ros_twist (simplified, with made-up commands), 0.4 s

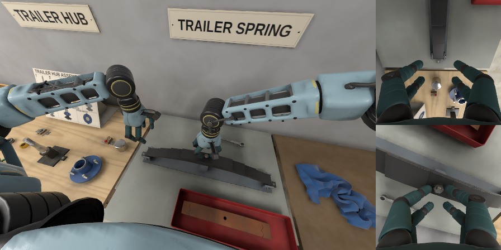R 396 7 138, 0 0 -100, -37 93 0, 24, tips 19 -20 131, 19 20 131, -19 17 130, -19 -17 130. L 380 260 211, 0 0 -100, -100 0 0, 56, tips 19 36 131, 19 -36 131, -19 -36 131, -19 36 131. Base. Camera 129 20 607, 63 15 -76, 23 -97 0

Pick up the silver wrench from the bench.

right_twist: {linear: {x: 0.001, y: -0.001, z: 0.051}, angular: {x: 0.00, y: 0.00, z: 0.00}}
right_gripper: {position: 0.025}
right_thumb: {thumb_x: 0.000, thumb_y: 0.000, thumb_z: 0.000}
right_index: {index_x: 0.000, index_y: 0.000, index_z: 0.000}
right_middle: {middle_x: 0.000, middle_y: 0.003, middle_z: 0.000}
right_ring: {ring_x: 0.000, ring_y: -0.003, ring_z: 0.000}
left_twist: {linear: {x: 0.000, y: 0.000, z: 0.000}, angular: {x: 0.00, y: 0.00, z: 0.00}}
left_gripper: {position: 0.057}
left_thumb: {thumb_x: 0.000, thumb_y: 0.000, thumb_z: 0.000}
left_index: {index_x: 0.000, index_y: 0.000, index_z: 0.000}
left_middle: {middle_x: 0.000, middle_y: 0.000, middle_z: 0.000}
left_ring: {ring_x: 0.000, ring_y: 0.000, ring_z: 0.000}
cmd_vel: {linear: {x: 0.000, y: 0.000}, angular: {z: 0.000}}
